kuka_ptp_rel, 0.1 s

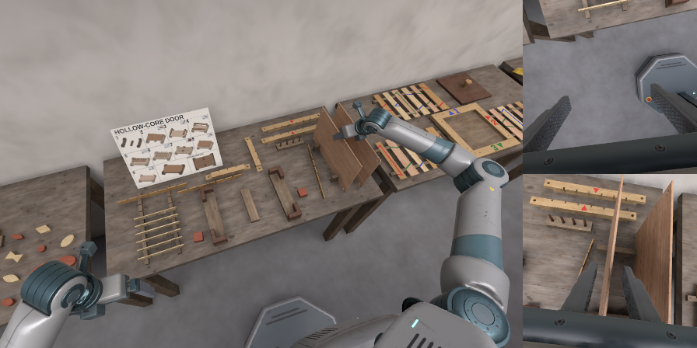R joints 82 53 -83 90 67 -66 38, 775 -381 1045, 50 2 -86, 4 -100 0, 40. L joints -54 86 79 130 105 -110 39, 344 494 1167, 0 0 -100, 0 -100 0, 128. Torso joints 792. Base. Camera 187 181 1904, 49 -17 -85, -29 -96 2

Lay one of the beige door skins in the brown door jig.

R: PTP_REL {A1 0.00, A2 0.00, A3 -0.01, A4 -0.06, A5 0.03, A6 -0.01, A7 -0.06}
R: GRIP(0.2)
